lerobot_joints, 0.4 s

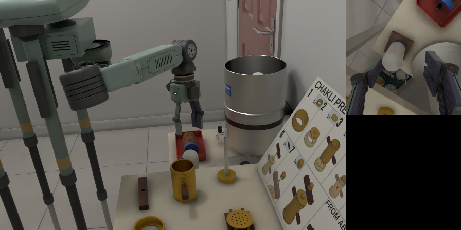R joints 85 104 -79 140 -78 94 -75, 526 -104 199, 1 -16 -99, 75 65 -10, 68. Torso joints 601. Base. Camera 542 -1100 744, -6 89 -45, 100 2 -8
{"j1.pos": 84.6, "j2.pos": 103.8, "j3.pos": -78.7, "j4.pos": 139.6, "j5.pos": -78.2, "j6.pos": 93.9, "j7.pos": -75.5, "grip.pos": 57, "t1.pos": 601.0, "forward.pos": 0.0, "left.pos": 0.0, "turn_left.pos": 0.0}

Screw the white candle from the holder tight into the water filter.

{"j1.pos": 95.3, "j2.pos": 96.9, "j3.pos": -77.0, "j4.pos": 133.2, "j5.pos": -76.5, "j6.pos": 94.6, "j7.pos": -100.5, "grip.pos": 57, "t1.pos": 600.2, "forward.pos": -0.1, "left.pos": 0.0, "turn_left.pos": 0.0}
